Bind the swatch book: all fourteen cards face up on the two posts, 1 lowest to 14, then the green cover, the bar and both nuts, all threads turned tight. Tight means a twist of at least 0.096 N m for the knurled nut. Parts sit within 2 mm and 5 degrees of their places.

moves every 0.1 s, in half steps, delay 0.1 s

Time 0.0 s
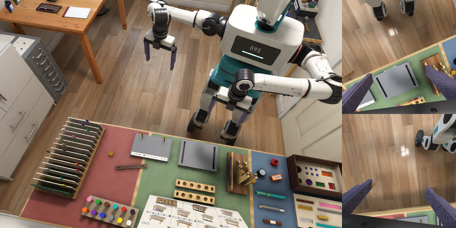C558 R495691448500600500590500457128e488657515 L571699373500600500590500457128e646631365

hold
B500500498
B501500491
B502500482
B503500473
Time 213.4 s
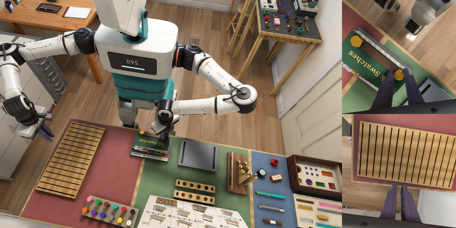C558 R372722353500600500480500402010e338659420 L504740367500600500589500545023e573643361

L498500501500610500500
L498500501500610500500e496490499
L500500500500610500500
L500500500500610500500
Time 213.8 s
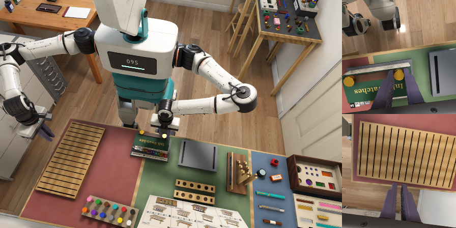C558 R372722353500600500480500402010e338659420 L504740367500600500593500463023e572641361

L500500500500602500510e496490499
L500500500500564500500
L500500500500522500500
hold
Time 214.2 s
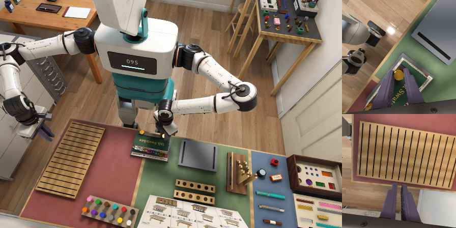C558 R372722353500600500480500402010e338659420 L504740367500600500556500417023e572640361

L500500500500500500500
hold
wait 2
L500500500500454500500
L500500500500406500500
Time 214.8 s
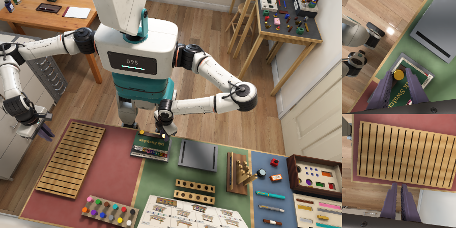C558 R372722353500600500480500402010e338659420 L504740367500600500560500420033e572640361

L500500500500390500500e500506500
L500500500500390500500
L500500500500390500500
L500500500500390500500e504508501
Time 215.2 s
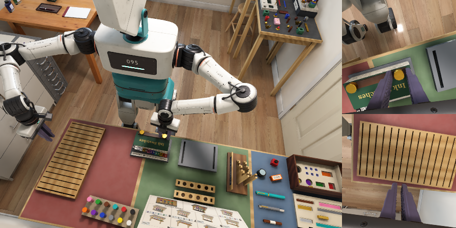C558 R372722353500600500480500402010e338659420 L504740367500600500599500490033e573642361

L500500500501390502500
L500500500501390502500
L500500500500392500500e502506499
L500500500500392500500
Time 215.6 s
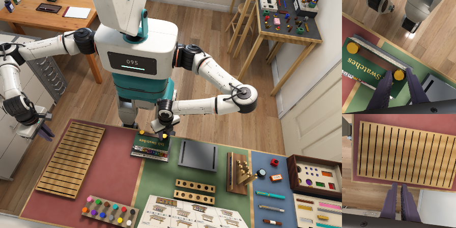C558 R372722353500600500480500402010e338659420 L504740367500600500574500567033e574644361

L500500500500390500500
L500500500500390500500e500506500
L500500500500390500500
L500500500500390500500
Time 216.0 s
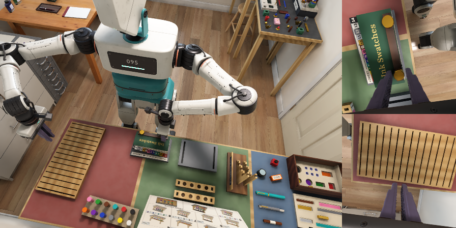C558 R372722353500600500480500402010e338659420 L504740367500600500511500599033e574645361

L500500500500390500500e504510501
L500500500500390500500
L500500500500390500500e503506501
L500502500500390500500
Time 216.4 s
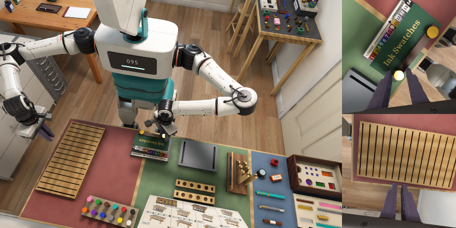C558 R372722353500600500480500402010e338659420 L504740367500600500426500567033e575648361

L500500500500390500500
L500500500500390500500e503510501
L500500500500390500500
L499500498500390500500e503506501
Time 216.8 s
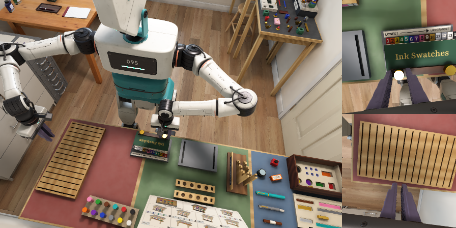C558 R372722353500600500480500402010e338659420 L504740367500600500400500500033e576650362

L500500500500390500500
L500500500500398500467
L500500500500438500500
L500500500500478500500
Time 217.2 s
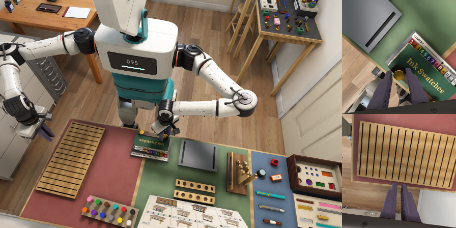C558 R372722353500600500480500402010e338659420 L504740367500600500436500423033e577653362

hold
hold
hold
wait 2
L498500501500548500500e497488497
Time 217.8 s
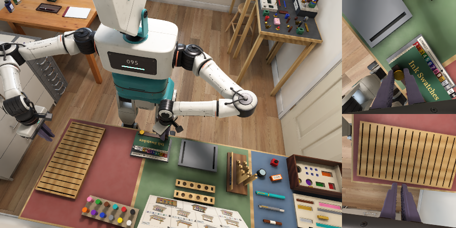C558 R372722353500600500480500402010e338659420 L504740367500600500439500421023e577653362

L498500501500594500500
L498500501500608500500
L498500501500608500500e495490498
L498500501500610500500
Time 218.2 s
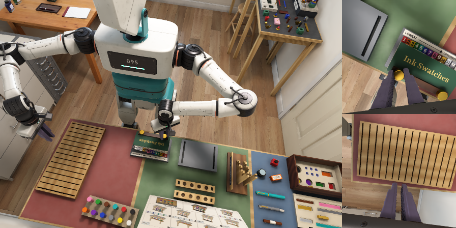C558 R372722353500600500480500402010e338659420 L504740367500600500403500475023e576650361

L500500500500610500500
L500500500500610500500e497490499
L500500500500610500500
L500500500500610500500e497488499
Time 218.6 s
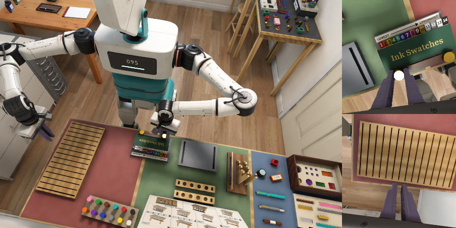C558 R372722353500600500480500402010e338659420 L504740367500600500417500555023e575648361

L500500500500610500500
L500500500500610500500e497490499
L500500500501610502500
L500500500500610500500e497490499
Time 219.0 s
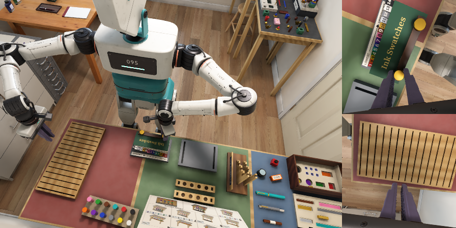C558 R372722353500600500480500402010e338659420 L504740367500600500485500599023e574646361

L500500500500610500500
L500500500500610500500e497486499
L500500500500610500500
L500500500500610500500
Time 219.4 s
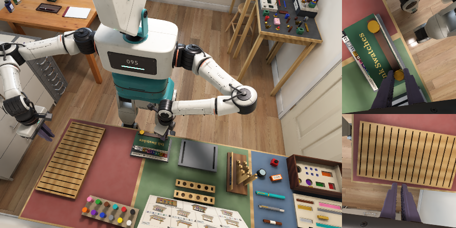C558 R372722353500600500480500402010e338659420 L504740367500600500564500577023e573644361

L500500500500610500500e496488499
L500500500500610500500
L499500498500610500500
L499500498500610500500e497490499
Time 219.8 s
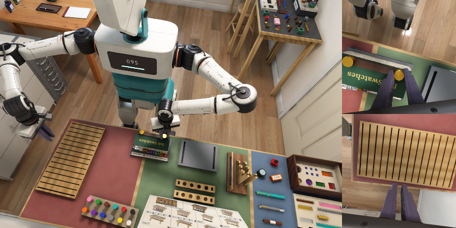C558 R372722353500600500480500402010e338659420 L504740367500600500600500504023e573642361

L499500498500610500500
L499500498500610500500e496488499
L499500498500602500510
L497500499500564500500
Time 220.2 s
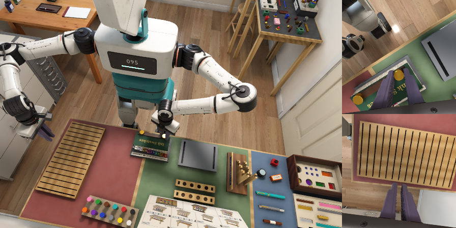C558 R372722353500600500480500402010e338659420 L504740367500600500571500429023e572640360

hold
hold
hold
L501500502500500500500
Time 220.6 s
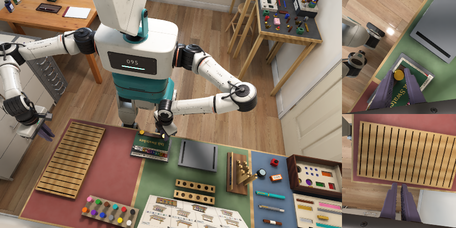C558 R372722353500600500480500402010e338659420 L504740367500600500556500417033e571640360

hold
hold
hold
L500500500500454500500
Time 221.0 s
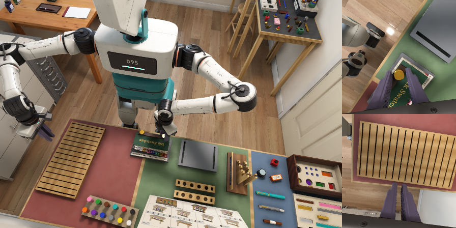C558 R372722353500600500480500402010e338659420 L504740367500600500556500417033e571640360

L500500500500406500500e504504501
L500500500500390500500
L500500500500390500500
L500500500500390500500e504508501
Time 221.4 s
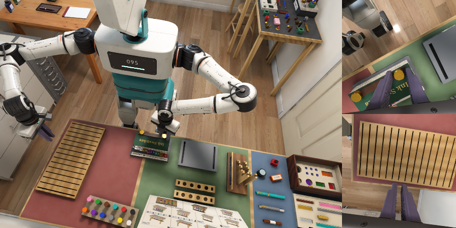C558 R372722353500600500480500402010e338659420 L504740367500600500595500469033e572642361

L500500500500390500500
L499500498500390500500
L499502498501390502500e505508502
L500500500500390500500
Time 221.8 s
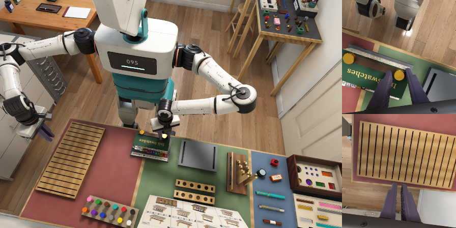C558 R372722353500600500480500402010e338659420 L504740367500600500587500550033e573644361

L500500500500390500500
L500500500500390500500e507506502
L501500502500392500500
L501500502500392500500
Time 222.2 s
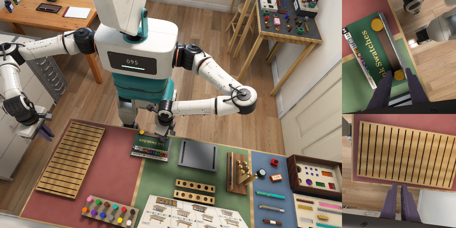C558 R372722353500600500480500402010e338659420 L504740367500600500521500598033e574645361

L500500500500390500500e503510501
L500500500500390500500
L500500500500390500500
L500500500500390500500e503508501
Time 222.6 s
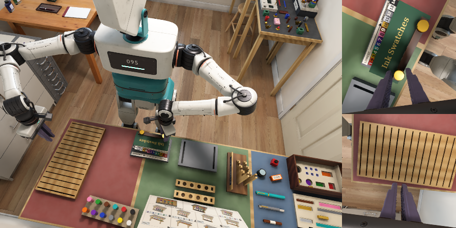C558 R372722353500600500480500402010e338659420 L504740367500600500442500581033e575648361

L500500500500390500500
L500500500500390500500
L500500500500390500500e498508501
L500500500500390500500
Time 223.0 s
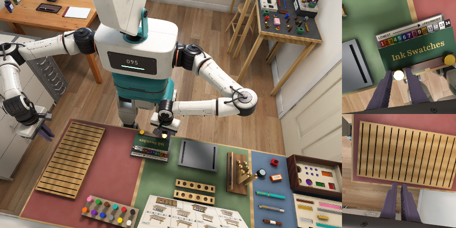C558 R372722353500600500480500402010e338659420 L504740367500600500401500511033e576650362

L500500500500390500500
L500500500500390500500e503508501
L500500500500398500467
L500500500500438500500
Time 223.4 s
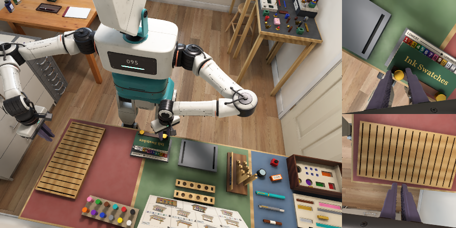C558 R372722353500600500480500402010e338659420 L504740367499600500425500434033e577652362

L500500500502478499500
hold
hold
hold
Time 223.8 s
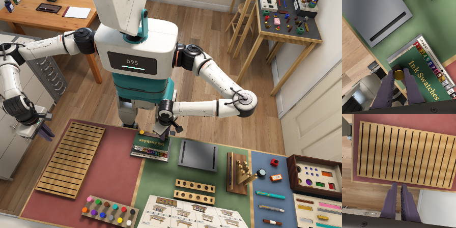C558 R372722353500600500480500402010e338659420 L504740367500600501439500421023e577652362

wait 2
L500502500498546501500
L500502500498594501500e493488498
L500502500500610500500
L500502500500610500500
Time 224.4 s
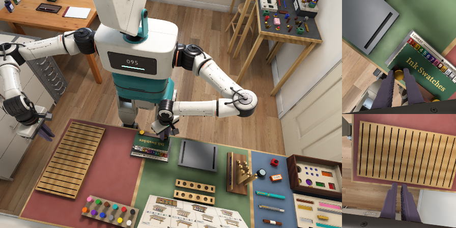C558 R372722353500600500480500402010e338659420 L504740367500600500410500456023e576651362

L500502500500610500500e497488497
L500500500500610500500
L500502500500610500500
L500502500500610500500e497492499
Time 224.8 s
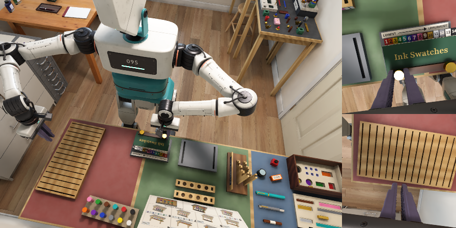C558 R372722353500600500480500402010e338659420 L504740367500600500407500537023e575649361

L500500500500610500500
L500500500500610500500e497490499
L500500500501610502500
L500500500500610500500e497490499
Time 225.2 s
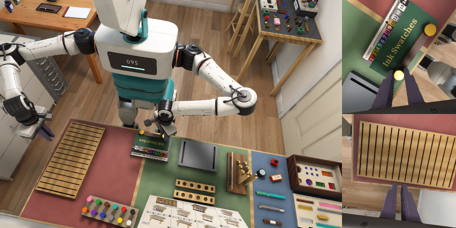C558 R372722353500600500480500402010e338659420 L504740367500600500465500594023e575647361

L500500500500610500500
L500500500500610500500e496488499
L500500500500610500500
L500500500500610500500e497488499
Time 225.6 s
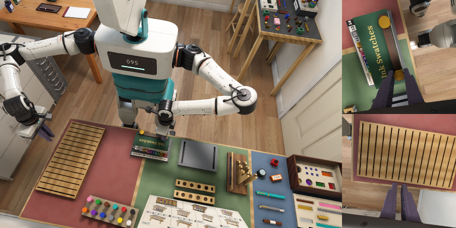C558 R372722353500600500480500402010e338659420 L504740367500600500546500589023e574645361

L500500500500610500500
L500500500500610500500
L500500500500610500500e496488499
L500500500500610500500
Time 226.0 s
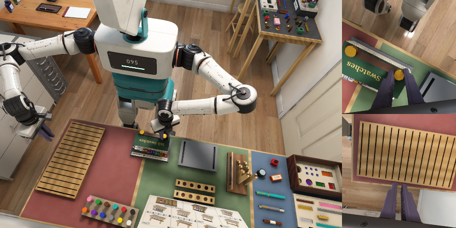C558 R372722353500600500480500402010e338659420 L504740367500600500597500525023e573642361

L500500500500610500500
L500500500500610500500e496490499
L500500500500610500500
L500500500500602500510
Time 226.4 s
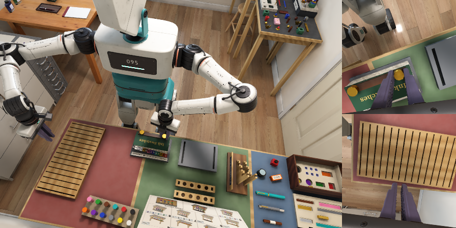C558 R372722353500600500480500402010e338659420 L504740367500600500583500445023e572640361

L500500500500564500500
hold
hold
L500500500500500500500
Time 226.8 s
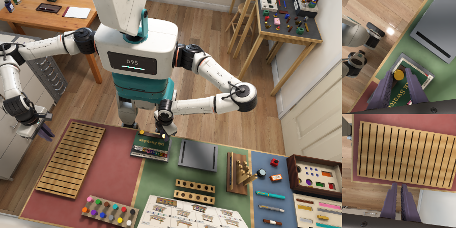C558 R372722353500600500480500402010e338659420 L504740367500600500556500417033e572640360

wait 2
L500500500500454500500e500498500
L500500500500406500500
L500500500500390500500
L499500498500390500500e504506501
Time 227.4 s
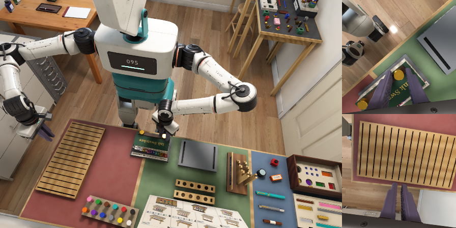C558 R372722353500600500480500402010e338659420 L504740367500600500587500450033e572641361

L500500500500390500500
L500500500500390500500
L500500500500390500500e504508501
L500500500500390500500
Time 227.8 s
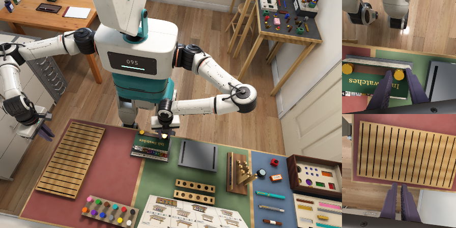C558 R372722353500600500480500402010e338659420 L504740367500600500595500531033e573643361

L498500501500390500500
L500502500500390500500e504508501
L500502500500390500500
L500500500500390500500
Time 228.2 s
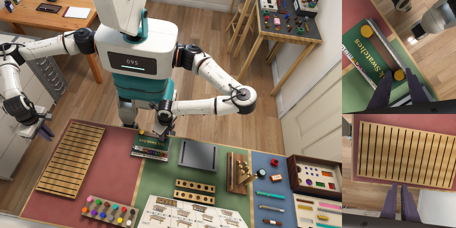C558 R372722353500600500480500402010e338659420 L504740367500600500541500591033e574645361

L500500500500390500500e507508502
L500500500500390500500
L500500500500390500500
L500500500500392500500e503504501
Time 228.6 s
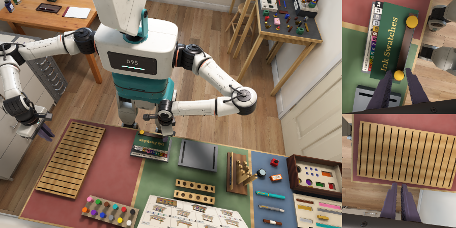C558 R372722353500600500480500402010e338659420 L504740367500600501459500591033e575648361

L500500500500392500500
L500500500500390500500
L500500500500390500500
L500500500499390498500e499504498
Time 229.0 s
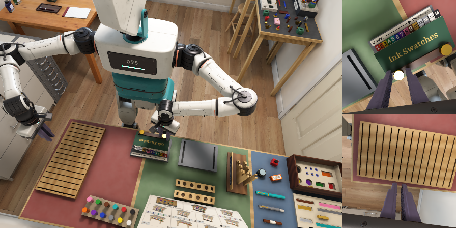C558 R372722353500600500480500402010e338659420 L504740367500600501409499541033e576649361

L500500500499390498500
L500500500500390500500
L500500500500390500500
L500500500500398500467e498508501
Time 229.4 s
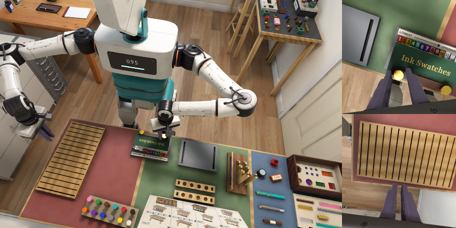C558 R372722353500600500480500402010e338659420 L504740367500600500413500450033e576652362

L500500500500436500500
hold
hold
hold
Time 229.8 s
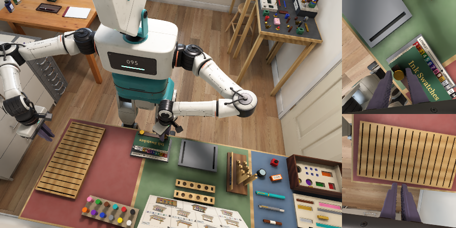C558 R372722353500600500480500402010e338659420 L504740367500600500439500421033e577652362

L498500501500500500500
hold
hold
L498500501500548500500
L498500501500596500500e497488497
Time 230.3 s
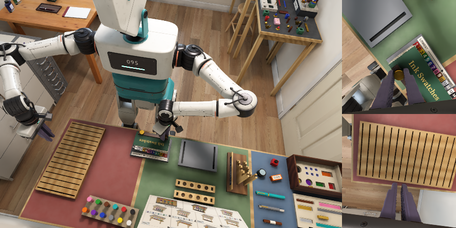C558 R372722353500600500480500402010e338659420 L504740367500600500435500424023e576652362

L498500501500612500500
L498500501500614500500
L498500501500614500500e499488498
L500500500500612500500
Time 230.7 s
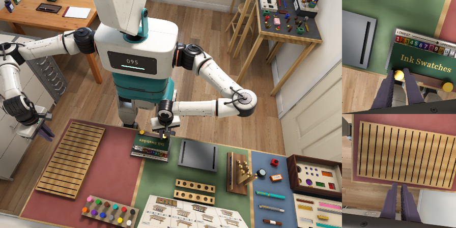C558 R372722353500600500480500402010e338659420 L504740367500600500400500498023e575650361

L500500500500612500500
L500500500500614500500e497490499
L500500500500614500500
L500500500500612500500e497486499
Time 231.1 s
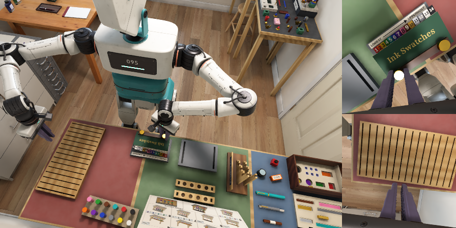C558 R372722353500600500480500402010e338659420 L504740367500600500433500574023e575648361

L500500500501612502500
L500500500500612500500
L500500500500612500500e493488498
L500500500500612500500
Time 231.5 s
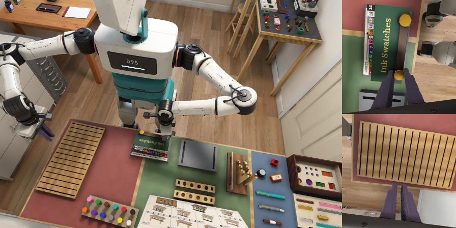C558 R372722353500600500480500402010e338659420 L504740367500600500512500599023e574645361

L500500500500612500500
L500500500500614500500e497488499
L500500500500614500500
L500500500500612500500
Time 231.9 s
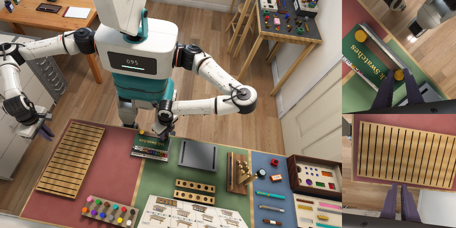C558 R372722353500600500480500402010e338659420 L504740367500600500583500555023e573643361

L500500500500612500500e496488499
L500500500500614500500
L499500498500612500500
L499500498500612500500e493488498
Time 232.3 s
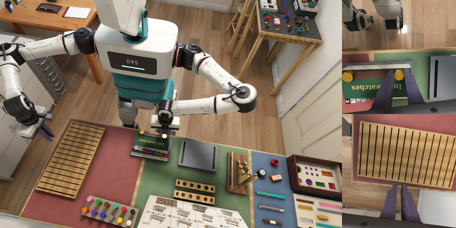C558 R372722353500600500480500402010e338659420 L504740367500600500596500473023e572641361

L499500498500612500500
L500500500500606500500
L498500501500566500500
L498500501500524500500
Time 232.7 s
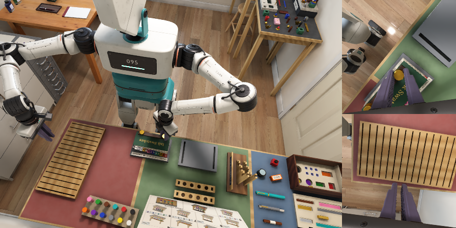C558 R372722353500600500480500402010e338659420 L504740367500600500550500413024e571640360

hold
L500500500
hold
L500500500500504500517
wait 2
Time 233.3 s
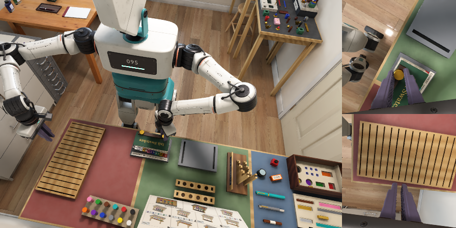C558 R372722353500600500480500402010e338659420 L504740367500600500547500412023e571640360

hold
hold
hold
L500498500
